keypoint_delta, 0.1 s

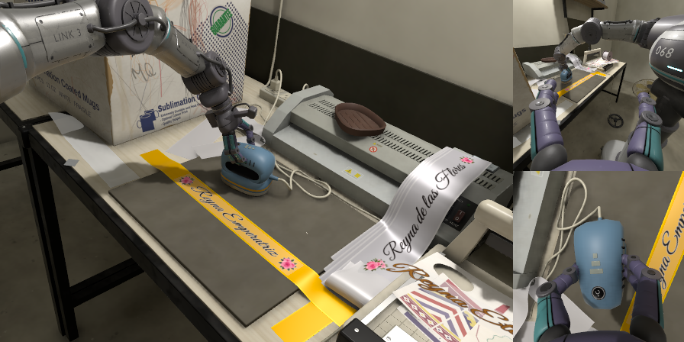R 27 450 744, 51 86 -4, -40 20 -90, 34, tips 0 -22 95, 8 23 97, -8 24 96. L -526 239 676, 95 7 -29, -30 2 -95, 83, tips 0 50 96, 8 -49 97, -8 -49 97. Camera 534, 6 55 83, 99 -10 0

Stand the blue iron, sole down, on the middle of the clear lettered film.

R499487497496502485508496511t500535477i500468486m500468486 L500500500
